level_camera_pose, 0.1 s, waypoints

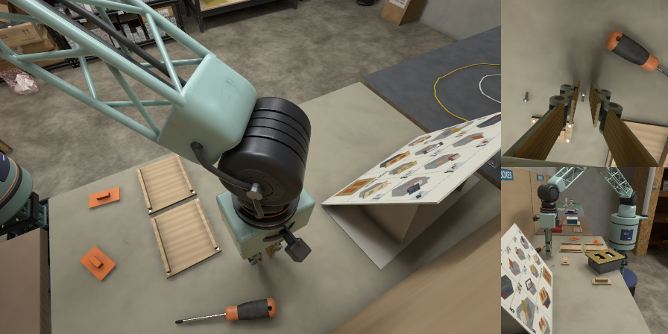R 20 532 145, 2 100 -3, -88 0 -48, 21. Base. Camera 570, -1 82 57, 100 1 0
R505633286502600497412500452021 B500500500

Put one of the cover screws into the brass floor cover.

R505634286502600497412500452021
